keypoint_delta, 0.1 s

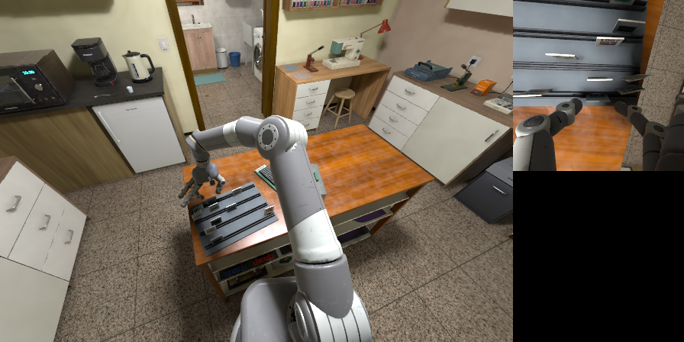R -223 742 548, -1 99 -14, -89 -7 -45, 56, tips 0 -41 176, 30 125 156, 0 39 178, -30 125 156. Camera 832, 0 73 68, 100 0 0

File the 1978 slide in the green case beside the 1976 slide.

R498501499504500504496500499t500500500i500500500m500500500r500500500
